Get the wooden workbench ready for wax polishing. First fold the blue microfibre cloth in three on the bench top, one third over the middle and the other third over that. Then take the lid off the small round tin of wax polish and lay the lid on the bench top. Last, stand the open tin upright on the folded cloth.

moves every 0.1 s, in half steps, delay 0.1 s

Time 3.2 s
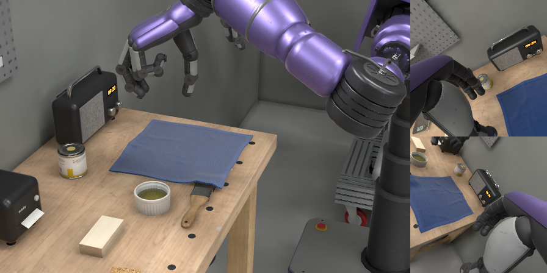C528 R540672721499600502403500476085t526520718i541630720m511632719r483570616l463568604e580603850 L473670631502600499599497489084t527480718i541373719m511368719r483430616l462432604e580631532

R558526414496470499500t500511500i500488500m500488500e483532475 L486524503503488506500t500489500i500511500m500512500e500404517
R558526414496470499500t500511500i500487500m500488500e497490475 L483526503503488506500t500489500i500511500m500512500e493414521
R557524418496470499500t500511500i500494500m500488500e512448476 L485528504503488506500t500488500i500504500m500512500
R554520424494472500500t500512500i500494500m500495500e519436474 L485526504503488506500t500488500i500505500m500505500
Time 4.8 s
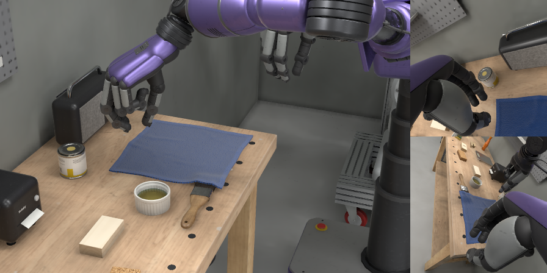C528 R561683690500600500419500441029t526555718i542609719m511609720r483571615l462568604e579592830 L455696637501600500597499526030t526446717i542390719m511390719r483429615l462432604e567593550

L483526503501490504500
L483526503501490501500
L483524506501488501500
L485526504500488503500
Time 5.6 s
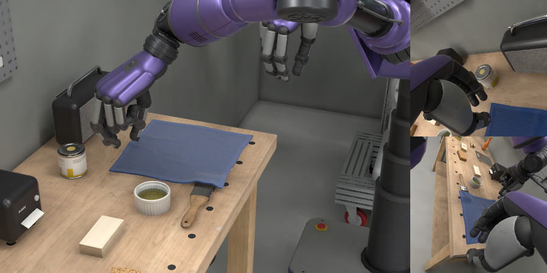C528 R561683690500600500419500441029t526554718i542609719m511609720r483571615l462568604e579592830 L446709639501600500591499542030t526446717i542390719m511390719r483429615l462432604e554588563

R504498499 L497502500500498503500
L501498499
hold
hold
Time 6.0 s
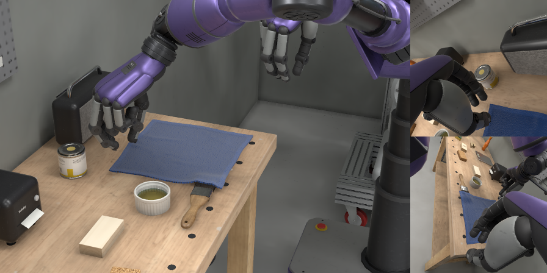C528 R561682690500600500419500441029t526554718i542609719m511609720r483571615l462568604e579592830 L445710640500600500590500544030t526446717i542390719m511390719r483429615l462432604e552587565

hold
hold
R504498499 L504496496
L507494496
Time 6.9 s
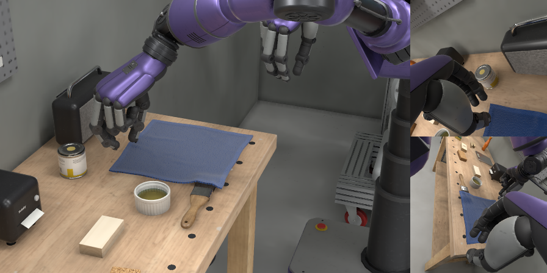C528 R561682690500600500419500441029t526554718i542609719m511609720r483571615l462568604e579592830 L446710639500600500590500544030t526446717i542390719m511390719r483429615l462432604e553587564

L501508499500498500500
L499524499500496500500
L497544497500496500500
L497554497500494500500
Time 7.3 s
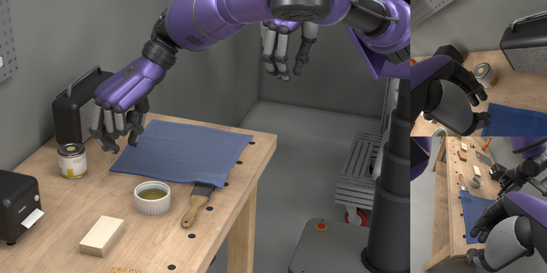C528 R561682690500600500419500441029t526554718i542609719m511609720r483571615l462568604e579592830 L445714639500600500589500546030t526446717i542390719m511390719r483429615l462432604e551588566

R503498497 L500552497500494500500
L500542500
L501530499
L503522497
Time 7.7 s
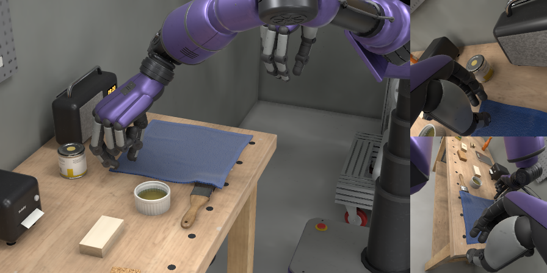C528 R561682690500600500419500441029t526554718i542609719m511609720r483571615l462568604e579592829 L444725639501600500588499548030t526446717i542390719m511390719r483429615l462432604e545591570

L503514497
L503506500
L504502499
hold
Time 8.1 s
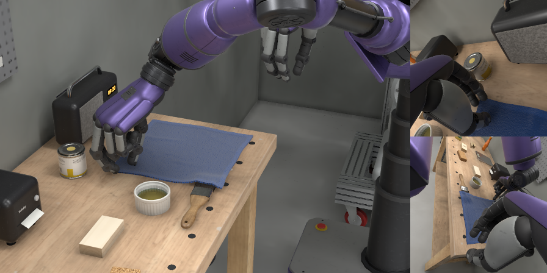C528 R561682690500600500419500441029t526554718i542609719m511609720r483571615l462568604e579592829 L444728639500600500588500548030t526446717i541390719m511390719r483429615l462432604e544592570

hold
L506506500t500499500i500499500
L506510500t501488497i499504499m500505498r500500498l501499498
L508510500t503473492i498512497m500512495r500500495l501499495
Lt505460485i497519494m499518492r500500495
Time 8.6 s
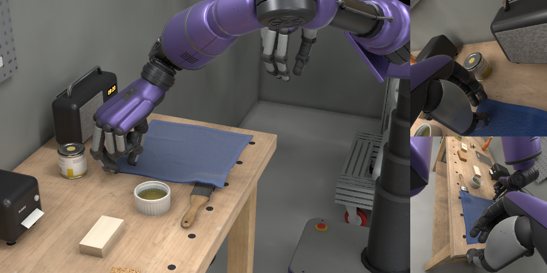C528 R561682690500600500419500441029t526554718i542609719m511609720r483571615l462568604e579592829 L444728639500600500588500548026t526443717i541391719m511391718r483429615l463432604e544592570

L507506498t504468487i498516495m499515494r500500495l501499496
L508502500t502482493i499511497m499510497r500499495l501499496
L508502500m500507498r500499495l501499496
Lt503481492i498514495m500509497r499499495l500499496
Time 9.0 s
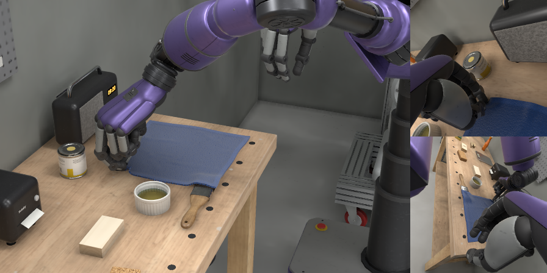C528 R561682690500600500419500441029t526554718i542609719m511609720r483571615l462568604e579592829 L445728640500600500588500548000t528417709i540401716m510406713r483429608l463430597e544592570

L506504500t503480491i497516495m500510497r499499495l500499496
L508504500t502479491r499499495l500499496
L510504501t502478491i497517495m499510496r500499496l500499496
Lt502477490i497518494m499511495r500498497l500499497
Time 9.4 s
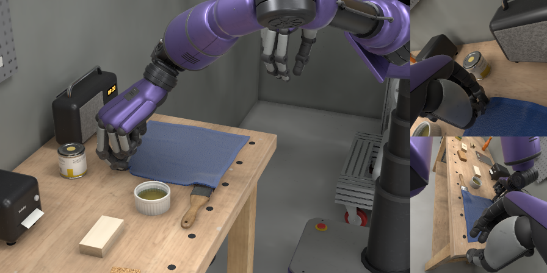C528 R561682690500600500419500441029t526554718i542609719m511609720r483571615l462568604e579592829 L446728640499600500588500548000t529417710i540402717m510408714r483428601l462428592e544592570

Lt503476489l500499498
L507506498i497519493m500512495r499497499
hold
Lt503475489i497519493m499512494r499498499
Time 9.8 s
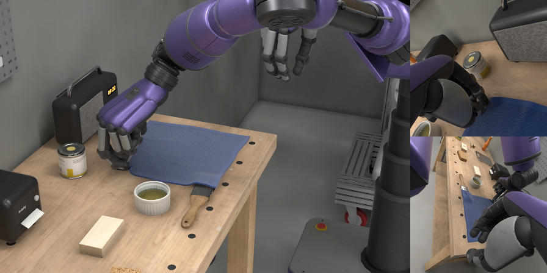C528 R561682690500600500419500441029t526554718i542609719m511609720r483571615l462568604e579592829 L446728640499600500588501548000t529417711i540402718m510408715r483426598l461427589e544592570

Li496519493m499513494
Lt502474488i496520493
Li496520492
Lt502473487i496521492m499513493
L507506498
L516498501
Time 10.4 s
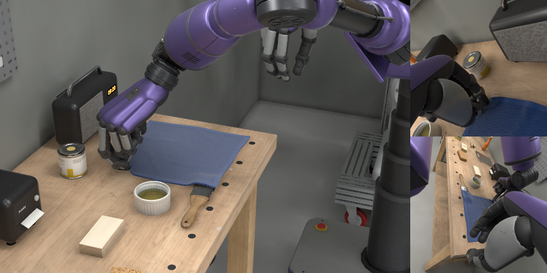C528 R561682690500600500419500441029t526554718i542609719m511609720r483571615l462568604e579592829 L446728640499600500588501548000t529417712i541403719m510410716r482425598l461427589e544592570

L528488502
L547466506
L562448513
L577444524
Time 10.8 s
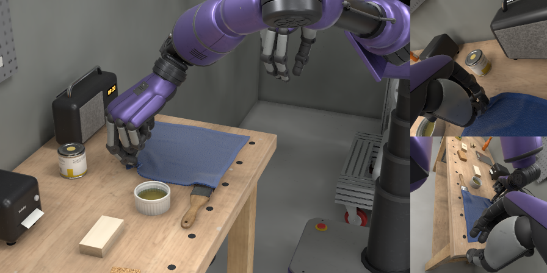C528 R561682690500600500419500441029t526554718i542609719m511609720r483571615l462568604e579592829 L453723642499600501588500548000t529417712i541403719m509410716r482425598l461427589e547591568

L583454535499500499500
L581472548499500501500
L576486560499500501500
L568496574500500500500
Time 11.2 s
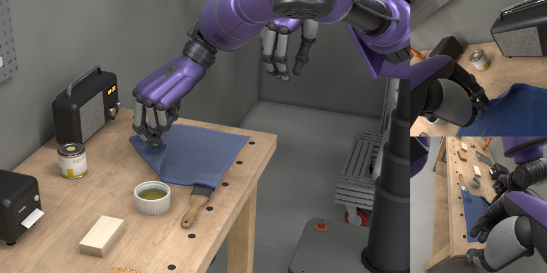C528 R561682690500600500419500441029t526554718i542609719m511609720r483571615l462568604e579592829 L470715651494600501587504549000t529417712i541403719m509410716r482425598l461427589e552586566

L548500583501500501500
L507504579501500504500
L464508568504502504500
L431516548504504504500
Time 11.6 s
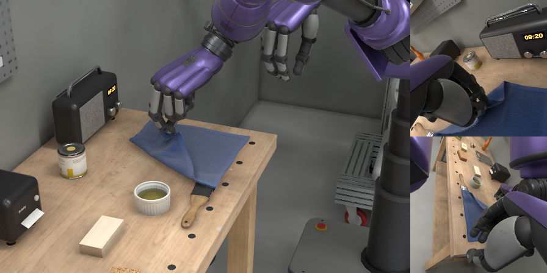C528 R561682690500600500419500441029t526554718i542609719m511609720r483571615l462568604e579592829 L475715668488599501586510549000t529417712i541403719m509410715r482425598l461427589e543579582

L418520527506502506500
L427524513507502507500
L444522507
L463516503
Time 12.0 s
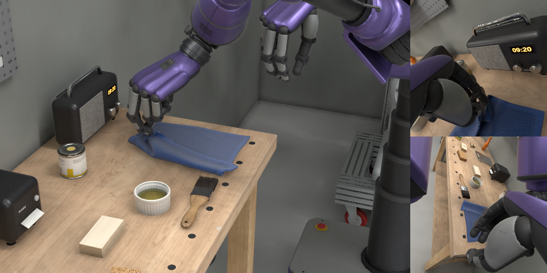C528 R561682690500600500419500441029t526554718i542609719m511609720r483571615l462568604e579592829 L459720674486599503587511549000t529417712i541403719m509411715r482425598l461427589e534581593

L480508503
L494500500503500506500
hold
hold
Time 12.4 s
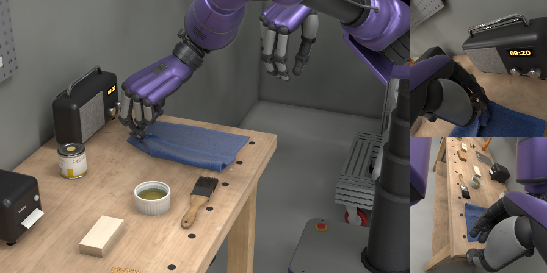C528 R561682690500600500419500441029t526554718i542609719m511609720r483571615l462568604e579592829 L454722675484599504587512549000t529417712i541403719m509411715r482425598l461427589e532584594

hold
L500500500
hold
Lt502477490i497518493m500509495r500500501l501501501
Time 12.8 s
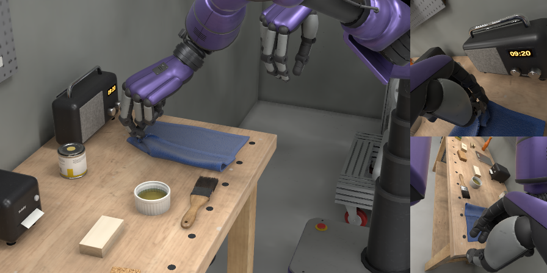C528 R561682690500600500419500441029t526554718i542609719m511609720r483571615l462568604e579592829 L454722675484599505587512549000t529417712i541403719m509411715r482425598l461427589e532584593

L503496500t500497498i499506497m501498499r501504505l501500505
L504494501t498521504i500493500m502484503r501506510l502503511
L503494503t497529506i500488501m501480504r500503514l501503508e483518512
L503496503t498526505i501489501m501484504l500502505e482524510
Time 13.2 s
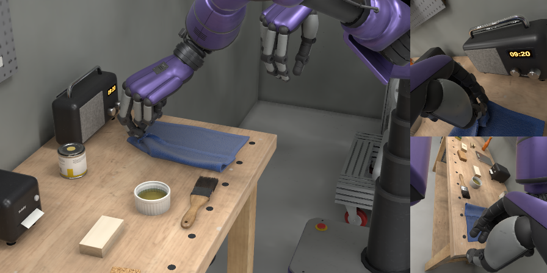C528 R561682690500600500419500441029t526554718i542609719m511609720r483571615l462568604e579592829 L454722676483599505587512549002t528428714i541399718m511400717r483430607l462430597e532584593

Lm500494501r499499506l500500503e483518514
Lt500503500r500500503l501500503
Ll501500503
hold
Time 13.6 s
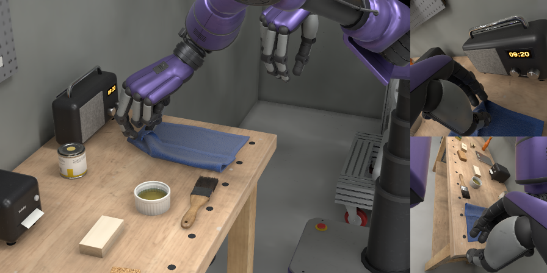C528 R561682690500600500419500441029t526554718i542609719m511609720r483571615l462568604e579592829 L454722676484599505586512549030t526446717i542390719m511390719r483430615l462431602e532586592

Ll501501502
hold
hold
L503498500
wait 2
L501498499
L501496499
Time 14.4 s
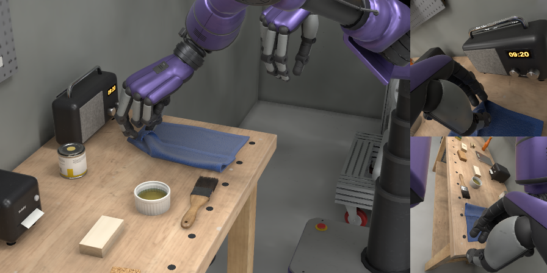C528 R561682690500600500419500441029t526554718i542609719m511609720r483571615l462568604e579592829 L454722676484599505586512549030t526447717i542390719m511390719r483430616l463431604e532586592

L506486500
L509470503
L513442504
L517420503t500504500i500495500m500496500
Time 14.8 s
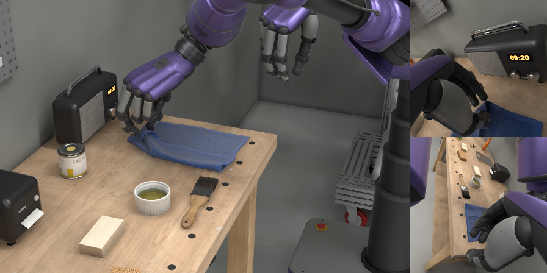C528 R561682690500600500419500441029t526554718i542609719m511609720r483571615l462568604e579592829 L455718677483598505586512549030t526447717i542390719m511390719r483430616l463431604e533585591

L514412488499500499500t500505500m500495500
L504420467497502497500
R493506496 L486450437497506494500
R481516490 L472478414497508492500t500504500i500496500m500496500
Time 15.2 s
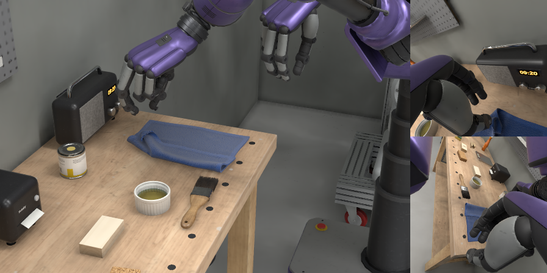C528 R561682690500600500419500441029t526554718i542609719m511609720r483571615l462568604e579592830 L457700673484599504587512547040t526451717i542385719m511385719r483430616l463431604e542578584

R463534484500498500500 L458494409498506493500t500512500i500488500m500488500
R449546481 L451496416497506494500t500519500i500481500m500481500
R439552480 L449494434496506496500t500524500i500476500m500477500
R432554478499500501500e480554495 L448492450496504499500t500520500i500480500m500480500
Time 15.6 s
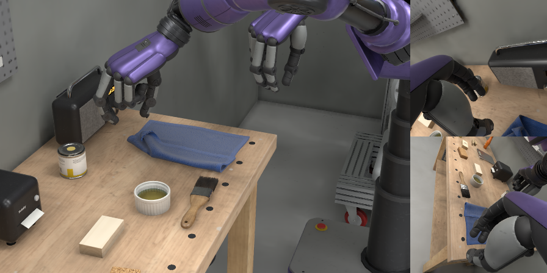C528 R552691686501600501420501440029t526554718i542609719m511609720r483571615l462568604e576598827 L447699654491600504591506541073t526467718i542369720m511368719r483430616l463431604e551585568

R432556476e482554493 L446494458496502501500
R432556476497500503500e480566495 L441498463496502501500
R435556478496500504500e476596502 L439500463494504500500
R440548481e475620506 L436496466496504501500
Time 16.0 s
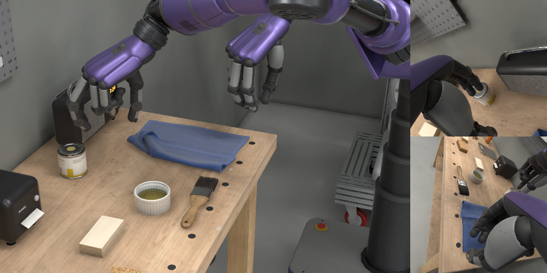C528 R536703681502600502421503439029t526554718i542609719m511609720r483571615l462568604e572608821 L434699646495600502593504537104t526483718i542353720m511353719r483430616l463431604e551587566

R459536488e482604510 L439496466497504500500e461508535
R477520489497500506500e490570507 L439494466497504503500
R494510494497500506500 L444498466497504503500
R499500499 L446496470497504503500
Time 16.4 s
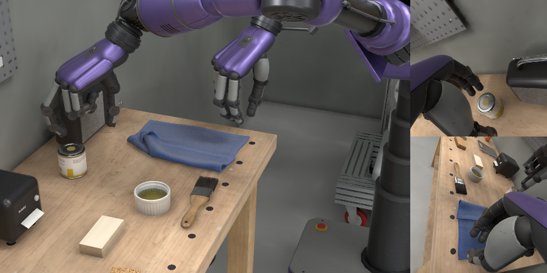C528 R528711679501600501421502439029t526554718i542610719m511610720r483571615l462569604e569626819 L420699638499600500594501533104t526483718i542353720m511352719r483430616l463431604e547589569

L460494481
L479494488499500504500
L491498492
hold
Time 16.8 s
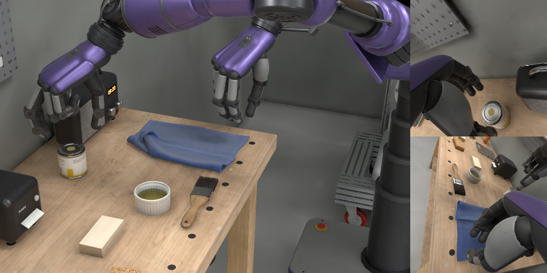C528 R527711679500600500421500439029t526554718i542610719m511610720r483571615l462568604e569627820 L412698634500600499595500531104t526483718i542353720m511352719r483430616l463431604e544590572

hold
hold
hold
hold
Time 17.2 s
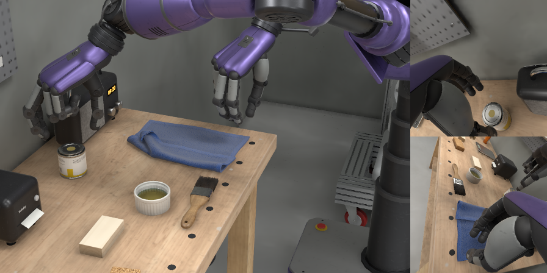C528 R527711679500600500421500439029t526554718i542610719m511610720r483571615l462568604e569627820 L412699634498600499595502531104t526483718i542353720m511352719r483430616l463431604e544590572

hold
L506498497
hold
hold
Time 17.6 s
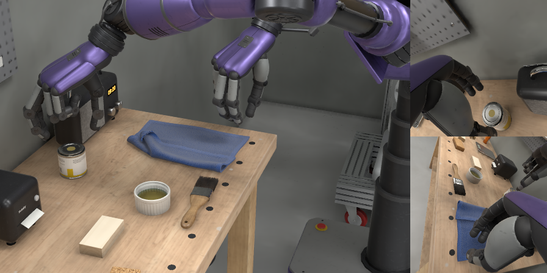C528 R527711679500600500421500439029t526554718i542610719m511610720r483571615l462568604e569627820 L412699634498600499595502531104t526483718i542353720m511352719r483430616l463431604e544590572

hold
L513498504t500492500i500504500m500504500
L528498511500498500500t500485500i500512500m500512500
L550500520500496500500t500486500i500512500m500512500
